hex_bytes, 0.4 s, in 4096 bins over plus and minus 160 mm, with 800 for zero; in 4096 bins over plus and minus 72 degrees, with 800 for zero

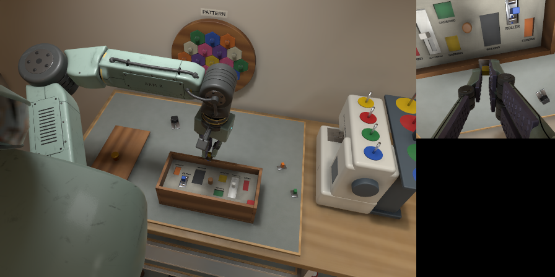R 5 649 520, -6 99 12, -92 -10 38, 9. Base. Camera 788, 0 76 65, 100 0 0

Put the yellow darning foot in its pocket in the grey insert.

90F5FA7FC7D080D734FFD800800800
